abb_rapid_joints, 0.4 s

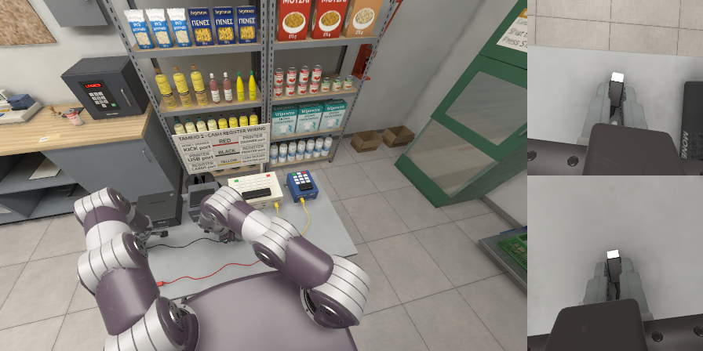R joints -42 84 -8 80 155 -48 -20, 395 20 19, -4 -47 -88, -99 11 -1, 15. L joints 26 73 5 87 85 -23 -30, 448 475 18, 6 47 -88, 99 -11 0, 15. Torso joints 864. Base. Camera 19 -14 878, 64 -14 -75, -22 -98 0
T_ROB_R: MoveAbsJ [-42.2,84.0,-8.3,80.1,154.7,-48.2,-20.1], vmax, fine, tool0;
T_ROB_R: g_MoveTo 15.0;
T_ROB_L: MoveAbsJ [25.9,73.3,5.3,87.2,85.1,-23.3,-30.4], vmax, fine, tool0;
T_ROB_L: g_MoveTo 15.0;
Set_torso [864.3];
Set_base [0.0,0.0,0.0];

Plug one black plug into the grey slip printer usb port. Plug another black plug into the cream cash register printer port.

T_ROB_R: MoveAbsJ [-42.6,79.6,-7.5,85.1,152.4,-46.6,-20.8], vmax, fine, tool0;
T_ROB_R: g_MoveTo 0.0;
T_ROB_L: MoveAbsJ [25.2,67.7,7.8,91.7,79.4,-22.9,-26.8], vmax, fine, tool0;
T_ROB_L: g_MoveTo 0.0;
